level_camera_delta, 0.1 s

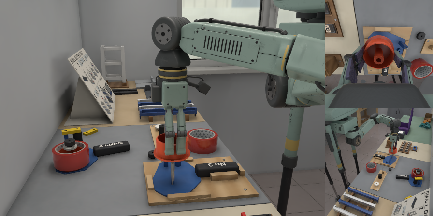R 20 276 625, -1 100 0, -14 0 99, 73. Base. Camera 406, 0 30 95, 100 1 0

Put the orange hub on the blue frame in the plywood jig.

R501506501500500499491 B500500500
